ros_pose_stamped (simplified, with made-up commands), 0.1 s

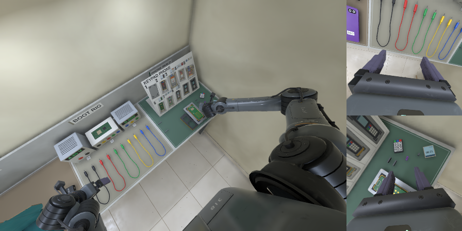R 404 -500 73, 39 -46 -79, -76 -65 0, 53. L 370 269 227, 12 -10 -99, 9 -99 11, 94. Base. Head -40 66. Camera 206 -38 891, 31 -26 -91, -64 -77 0
right_pose: {position: {x: 0.4043, y: -0.4997, z: 0.0733}, orientation: {x: 0.860, y: -0.397, z: 0.291, w: 0.134}}
right_gripper: {position: 0.0532}
left_pose: {position: {x: 0.3700, y: 0.2693, z: 0.2271}, orientation: {x: 0.996, y: 0.046, z: 0.060, w: 0.054}}
left_gripper: {position: 0.0940}
base: {forward: 0.0000, left: 0.0000, turn_left: 0.000}
head: {pan: -0.693, tilt: 1.150}

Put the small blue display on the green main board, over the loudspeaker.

right_pose: {position: {x: 0.4021, y: -0.5107, z: 0.0733}, orientation: {x: 0.824, y: -0.467, z: 0.279, w: 0.158}}
left_pose: {position: {x: 0.3699, y: 0.2694, z: 0.2272}, orientation: {x: 0.996, y: 0.046, z: 0.060, w: 0.054}}
base: {forward: 0.0000, left: 0.0001, turn_left: 0.000}
